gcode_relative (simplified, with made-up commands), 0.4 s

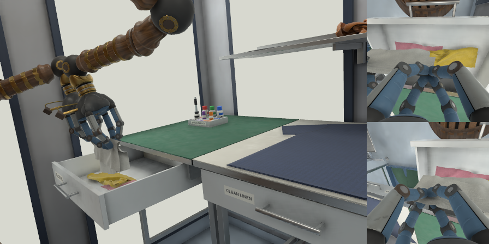R 349 -48 886, 14 -34 -93, 72 68 -14, 3, tips 0 -11 175, 11 -2 174, -1 11 175, -14 0 176. L 351 137 887, 14 -19 -97, -69 69 -24, 4, tips 0 13 174, 11 4 175, -2 -10 174, -11 0 174. Base. Camera 1 -883 1083, 61 77 -17, 77 -63 -11

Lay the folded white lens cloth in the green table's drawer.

T1 G91 G1 X-23.7 Y0.7 Z-39.1 A-0.1 B3.2 C-0.9 S0.0
T2 G91 G1 X-24.9 Y1.2 Z-38.0 A0.2 B3.8 C0.1 S0.0
